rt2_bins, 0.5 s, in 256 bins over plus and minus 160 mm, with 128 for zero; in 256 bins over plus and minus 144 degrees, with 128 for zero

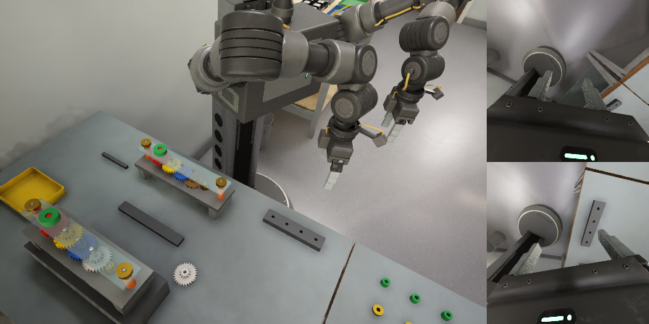R 444 -136 197, 0 0 -100, 72 -69 0, 110. L 440 135 196, 0 0 -100, 72 -69 0, 59. Base. Camera 723 -659 774, -52 44 -73, 59 81 7

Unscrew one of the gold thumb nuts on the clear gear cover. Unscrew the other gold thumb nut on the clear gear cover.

0 128 128 128 128 128 128 0 128 128 128 128 128 128 117 128 128 113
